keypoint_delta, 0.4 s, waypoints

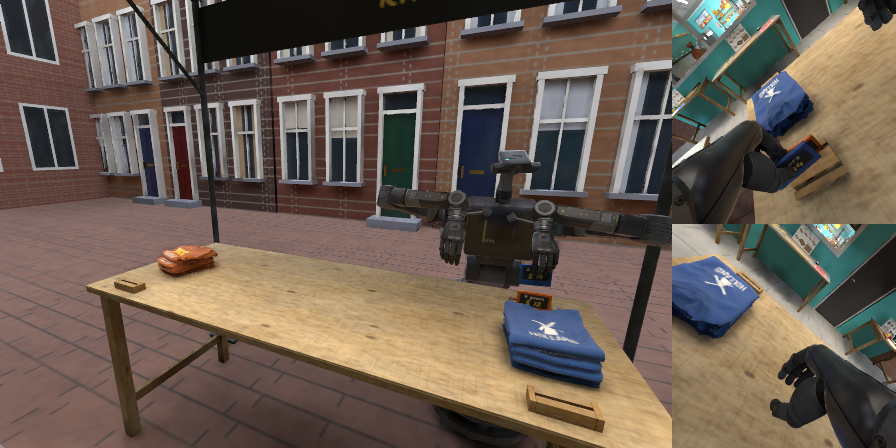R 432 372 1050, -1 100 0, -42 0 -91, 30, tips 15 25 124, 21 70 125, 4 69 125, -12 70 122, -28 72 109. L 704 402 1017, 0 100 0, 41 0 91, 0, tips 15 -38 125, 19 -53 126, 4 -53 124, -12 -51 121, -27 -48 109. Base. Camera 545, 0 22 98, 100 0 0

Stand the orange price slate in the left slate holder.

R531500491498501496502501505t500500500i500500500m500500500r500500500l500500500 L510463457498499497502499505t502473488i501518493m500504498r500501499l499500500 B500500500
